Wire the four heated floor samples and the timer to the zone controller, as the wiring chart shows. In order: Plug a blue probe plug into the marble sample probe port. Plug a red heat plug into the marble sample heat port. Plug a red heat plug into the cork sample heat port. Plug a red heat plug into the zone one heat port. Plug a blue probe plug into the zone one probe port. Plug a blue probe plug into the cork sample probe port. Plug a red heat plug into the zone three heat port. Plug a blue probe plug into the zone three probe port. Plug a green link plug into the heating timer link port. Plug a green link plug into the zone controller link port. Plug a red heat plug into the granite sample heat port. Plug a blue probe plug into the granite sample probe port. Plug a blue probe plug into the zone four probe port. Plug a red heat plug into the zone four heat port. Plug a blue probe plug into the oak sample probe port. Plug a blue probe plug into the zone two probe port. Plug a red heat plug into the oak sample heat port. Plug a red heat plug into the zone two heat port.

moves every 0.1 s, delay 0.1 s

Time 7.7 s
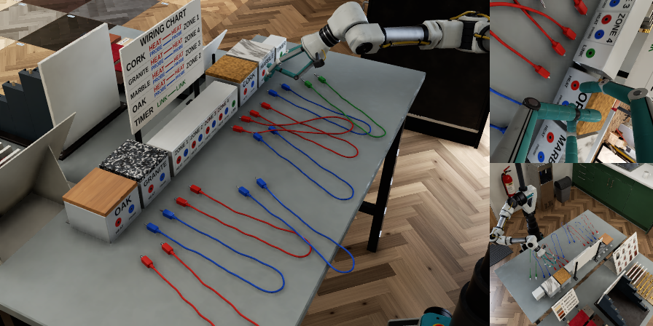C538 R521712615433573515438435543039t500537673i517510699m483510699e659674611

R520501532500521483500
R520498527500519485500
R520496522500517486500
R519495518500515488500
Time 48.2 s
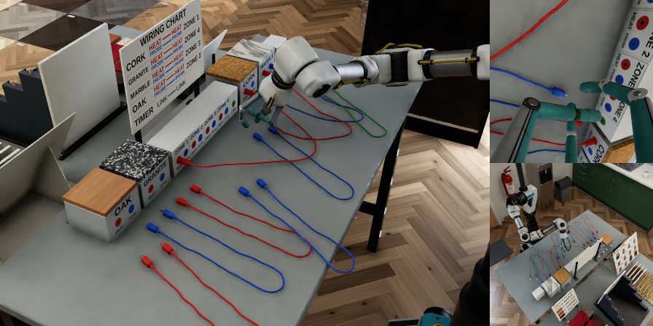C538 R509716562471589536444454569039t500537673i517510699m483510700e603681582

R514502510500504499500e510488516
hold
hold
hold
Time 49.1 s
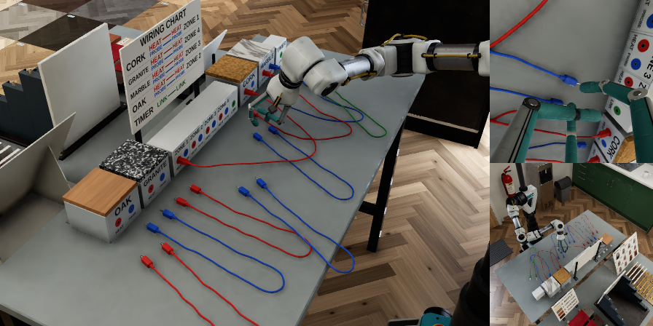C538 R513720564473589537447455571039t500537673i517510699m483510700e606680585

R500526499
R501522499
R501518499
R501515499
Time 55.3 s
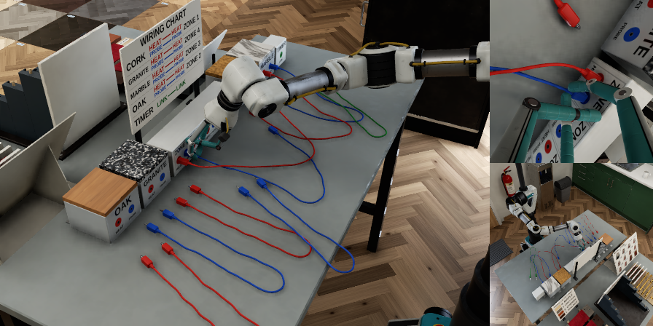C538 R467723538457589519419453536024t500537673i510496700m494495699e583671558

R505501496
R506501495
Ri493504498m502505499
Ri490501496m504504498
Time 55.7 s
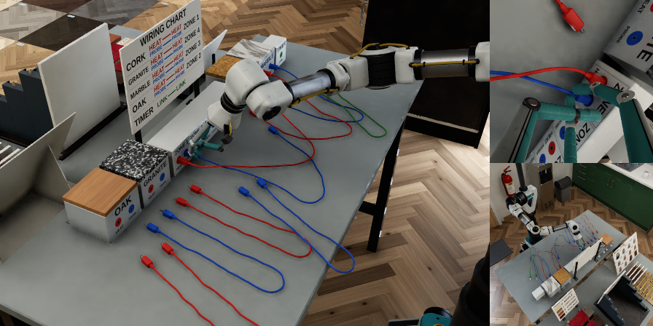C538 R469724536457588519419453536027t500537673i511508702m492504701e584673560

Ri487495494m506502496
Ri486493494m509501496
Ri484490493m512500496
Ri483489493m515499497
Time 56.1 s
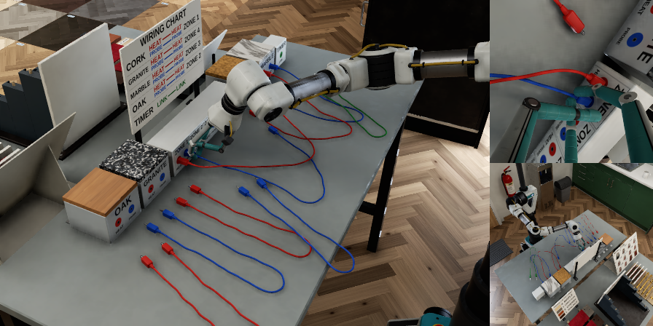C538 R469724536456588519420452536025t500537673i508506700m492504699e584673560

hold
Ri504502500m495503500
Ri508506499m493505498
Ri507506498m493505498
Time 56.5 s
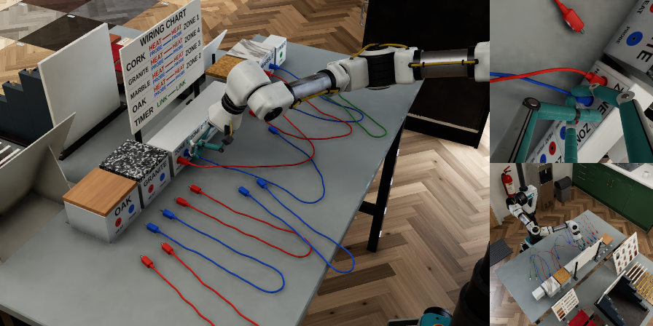C538 R469724536456588519420452536024t500537673i508503699m491504699e584673560

Ri508506499m493505498
Ri506503501m493504501
Ri503501502m496502502
Ri501500501m499500502
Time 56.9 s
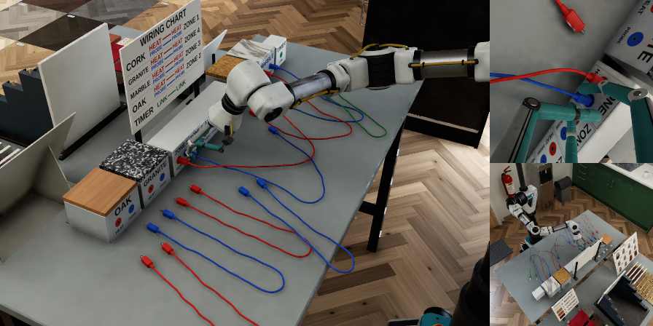C538 R469724536456588519420452536039t500537673i517510699m482510698e584673560

hold
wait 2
R505491498e501495504
R511484499500501500500e503493509
R522479506500504500500
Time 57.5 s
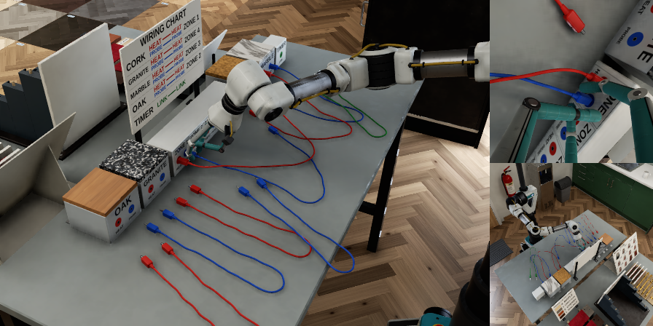C538 R470723536456588519420452536039t500537673i517510699m482510699e584671561

R533480514500508500500
R541482524500511499500
R546484529500512499500
R548487532500513499500e525504533
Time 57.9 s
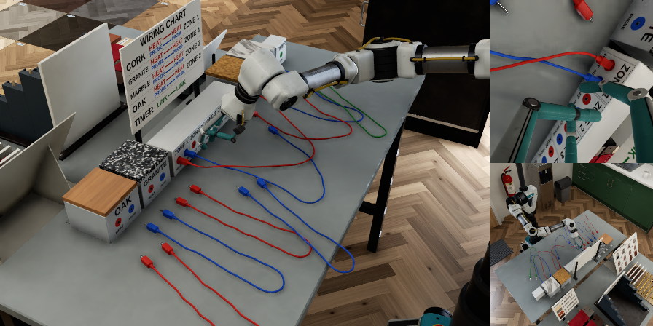C538 R481716542458588523424452543039t500537673i517510699m482510699e591672572

R549490533500514499500e527504533
R550495534500515499500e528505531
R550499534499514498500
R549501534499514498500
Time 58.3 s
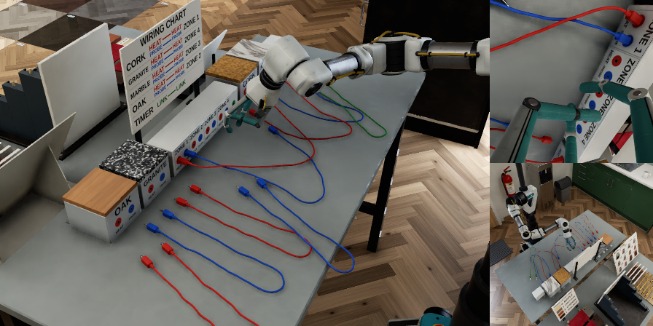C538 R499714555463588529432453556039t500537673i517510699m482510699e601674583

R548504533500514498500
R545506531500514499500
R541507528500512499500e530505521
R532505522500509499500e524496520
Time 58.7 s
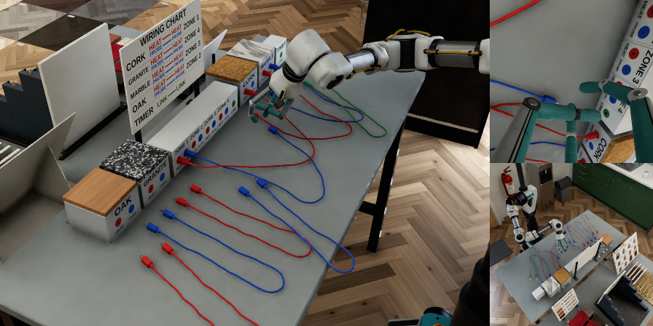C538 R514715566468589533440454565039t500537673i517510699m482510699e610677590

R524503515500507499500e518489517
R513501507e510489511
hold
R502499499
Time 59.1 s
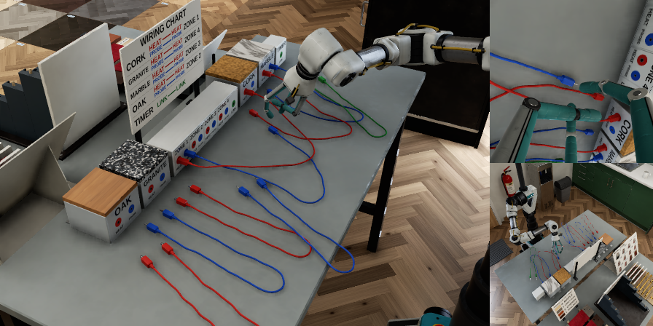C538 R523717573472589536446454571039t500537673i517510699m482510699e617675596

hold
hold
R505501493
R510505487
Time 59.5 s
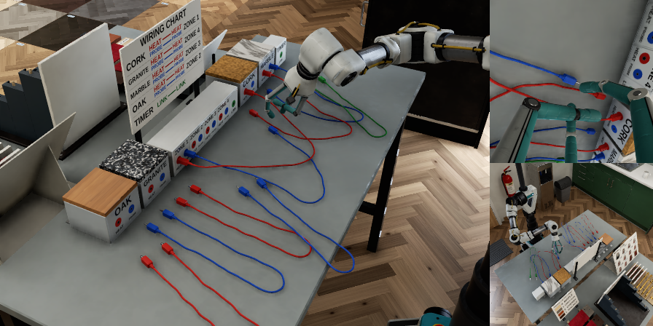C538 R524717572472589536446455571039t500537673i517510699m482510699e617675596

R512514483
R511523485
R507531489
R503533495
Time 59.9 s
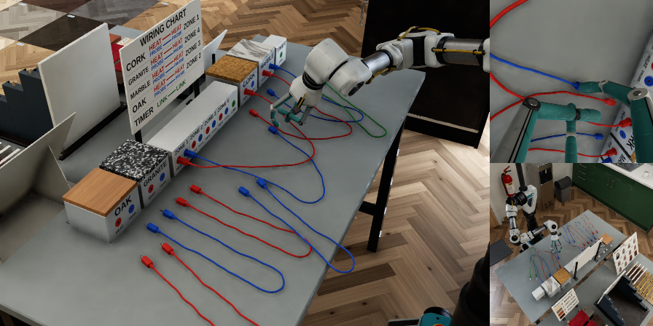C538 R527725568472589536446455571039t500537673i517510699m482510699e619679595

R498527503
R493518509
R490508513
R490503513e500495503
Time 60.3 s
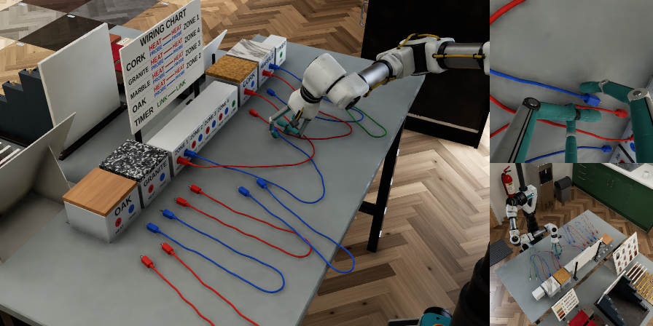C538 R526733570473589536446455571039t500537673i517510699m482510699e620682595

R493500509
hold
hold
hold
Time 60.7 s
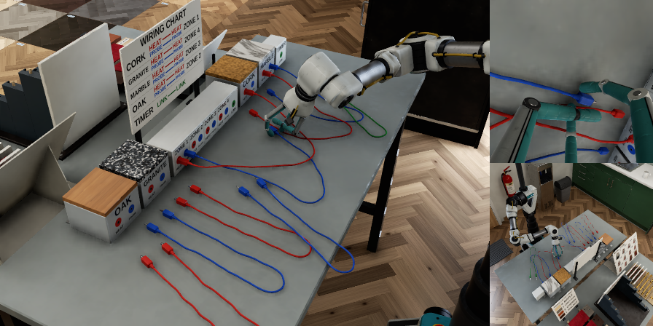C538 R524733573472589536446455571039t500537673i517510699m482510699e620681595

Ri490494501m510495501
hold
Ri490494500m510494500
R501499499i490494498m507496499
Ri488492497m508495499
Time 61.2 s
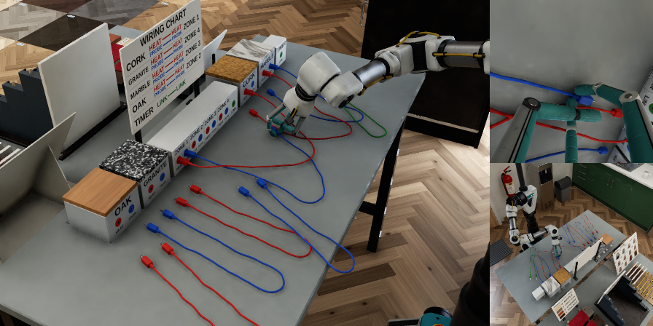C538 R524733573472589536446454571026t500537673i509506701m491505700e620681595

Ri486491496m511494498
Ri485491494m513494496
Ri485492493m515494495
Ri486494494m517495493
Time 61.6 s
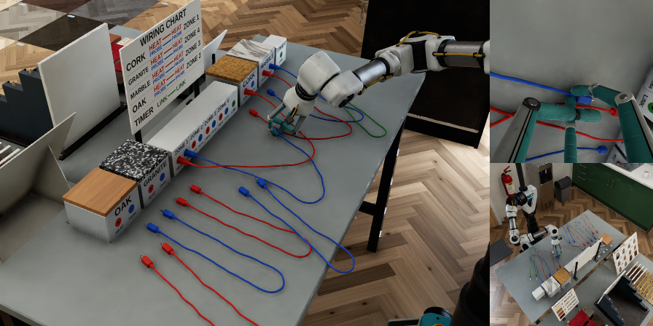C538 R524732573472589536446454571022t500537673i507502701m492503701e620681595

Ri487497494m517497493
Ri487500495m517499494
Ri487502495m517501494
hold
